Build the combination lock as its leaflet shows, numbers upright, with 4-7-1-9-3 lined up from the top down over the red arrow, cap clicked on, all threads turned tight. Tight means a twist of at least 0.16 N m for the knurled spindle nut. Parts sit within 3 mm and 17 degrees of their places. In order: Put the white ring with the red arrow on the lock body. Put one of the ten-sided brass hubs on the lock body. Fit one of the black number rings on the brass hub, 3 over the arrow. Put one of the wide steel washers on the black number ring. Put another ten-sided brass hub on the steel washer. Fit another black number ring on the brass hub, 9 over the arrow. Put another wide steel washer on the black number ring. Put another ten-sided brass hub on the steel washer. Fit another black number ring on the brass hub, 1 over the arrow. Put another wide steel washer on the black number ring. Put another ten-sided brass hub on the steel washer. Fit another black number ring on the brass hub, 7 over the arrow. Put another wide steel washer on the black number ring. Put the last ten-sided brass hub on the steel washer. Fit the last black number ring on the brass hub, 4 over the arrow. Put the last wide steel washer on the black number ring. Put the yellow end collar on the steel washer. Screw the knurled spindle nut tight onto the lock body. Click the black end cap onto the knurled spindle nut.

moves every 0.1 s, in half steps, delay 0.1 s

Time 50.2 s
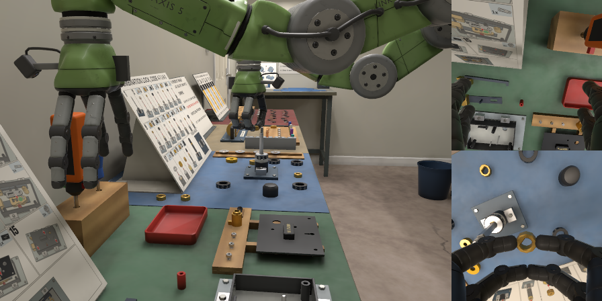C513 R520545496500600500442500418017t519483631i518516630m482506630r482494630e588510472 L462534372500600500503500600126t518574647i518426647m482426647r482574647e535495382

R530486558500560500500
R523492543502544500500
R517496528502530500500
R508498513500516500500
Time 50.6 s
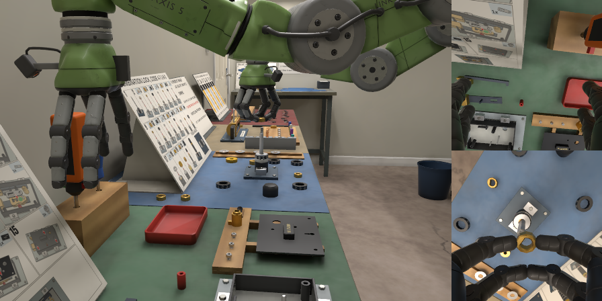C513 R525543507499600500415499447017t519483631i518516630m482506630r482494630e589508474 L462534372500600500503500600126t518574647i518426647m482426647r482574647e535495382

hold
R502500500502500498500
hold
hold
